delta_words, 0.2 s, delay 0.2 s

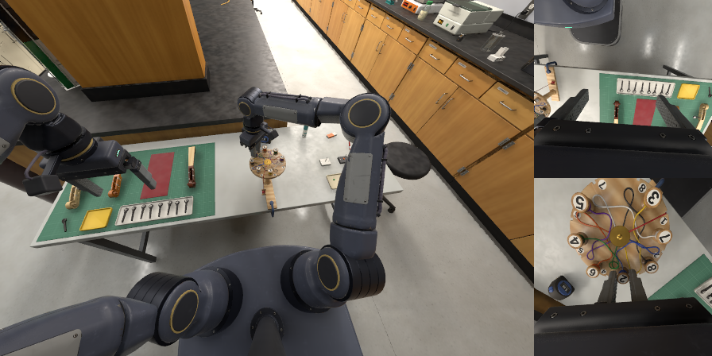R -46 546 487, 0 100 0, -56 0 -83, 19. L -330 354 210, 0 100 0, -99 0 -16, 110. Camera 731, 0 83 55, 100 0 0

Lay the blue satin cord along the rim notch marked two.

R right 1 up 26 near 1 ccw 2 close 5 L right 0
